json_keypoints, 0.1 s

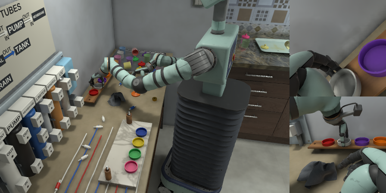R 434 111 951, -8 78 -62, 100 10 0, 47, tips 13 -2 104, 13 80 105, 5 37 62. L 666 193 909, 1 -5 -100, -96 -27 0, 51, tips 12 -8 105, 21 -71 105, 5 -72 105. Base. Camera -149 1184 1727, 35 -73 -59, -90 -44 0
{"right": {"points": [442.9, 16.5, 1025.1, 400.2, 107.4, 951.3, 467.3, 113.9, 951.2], "thumb": [12.8, -1.6, 104.5], "index": [12.7, 80.1, 105.1], "middle": [5.3, 36.8, 62.0]}, "left": {"points": [664.0, 198.5, 1028.5, 631.4, 183.1, 908.6, 699.8, 202.1, 908.6], "thumb": [12.4, -7.9, 104.6], "index": [20.6, -71.2, 105.4], "middle": [4.9, -71.7, 105.1]}, "base": [0.0, 0.0, 0.000]}

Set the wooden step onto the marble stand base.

{"right": {"points": [442.5, 16.9, 1025.3, 399.8, 107.7, 951.4, 467.1, 114.3, 951.4], "thumb": [13.1, -1.4, 104.5], "index": [12.3, 80.7, 105.1], "middle": [5.3, 37.0, 61.7]}, "left": {"points": [663.9, 198.6, 1028.9, 638.2, 184.9, 909.1, 692.8, 200.1, 909.0], "thumb": [13.4, -29.9, 100.6], "index": [18.6, -61.2, 104.4], "middle": [5.9, -58.7, 103.1]}}
